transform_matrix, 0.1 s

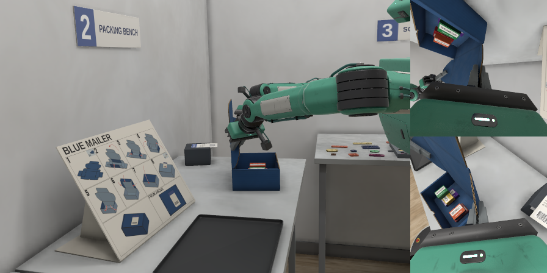R 654 -232 161, 43 61 -67, 80 -60 -3, 3. L 668 54 162, 35 -66 -66, 87 50 -4, 5. Base. Camera 641 1388 449, 9 -98 -19, -100 -9 -4
right matrix: 0.413 0.803 0.430 0.654 0.523 -0.596 0.610 -0.232 0.746 -0.027 -0.666 0.161; gripper: 0.003
left matrix: -0.356 0.866 0.350 0.668 0.562 0.498 -0.660 0.054 -0.746 -0.039 -0.665 0.162; gripper: 0.005
base: 0.000 0.000 0.000

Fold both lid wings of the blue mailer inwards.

right matrix: 0.506 0.674 0.538 0.649 0.434 -0.738 0.517 -0.225 0.746 -0.028 -0.666 0.161; gripper: 0.008
left matrix: -0.459 0.755 0.467 0.662 0.491 0.654 -0.575 0.047 -0.740 -0.034 -0.671 0.162; gripper: 0.007
